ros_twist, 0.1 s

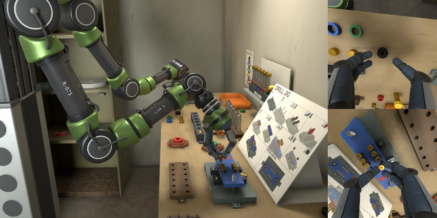R 566 -95 102, 9 -5 -99, -86 50 -10, 4, tips 0 -14 145, 12 10 147, -12 5 145. L 485 656 58, 1 0 -100, 4 100 0, 45, tips 0 32 145, 12 -31 147, -12 -31 147. Base. Camera 372 -987 531, 2 96 -29, 100 -3 -4

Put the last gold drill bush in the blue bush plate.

right_twist: {linear: {x: 0.000, y: 0.000, z: -0.003}, angular: {x: 0.00, y: 0.00, z: 0.00}}
right_gripper: {position: 0.000}
right_thumb: {thumb_x: 0.000, thumb_y: 0.000, thumb_z: 0.000}
right_index: {index_x: 0.000, index_y: 0.000, index_z: 0.000}
right_middle: {middle_x: 0.000, middle_y: 0.000, middle_z: 0.000}
left_twist: {linear: {x: 0.000, y: 0.000, z: 0.000}, angular: {x: 0.00, y: 0.00, z: 0.00}}
left_gripper: {position: 0.046}
left_thumb: {thumb_x: 0.000, thumb_y: 0.000, thumb_z: 0.000}
left_index: {index_x: 0.000, index_y: 0.000, index_z: 0.000}
left_middle: {middle_x: 0.000, middle_y: 0.000, middle_z: 0.000}
cmd_vel: {linear: {x: 0.000, y: 0.000}, angular: {z: 0.00}}
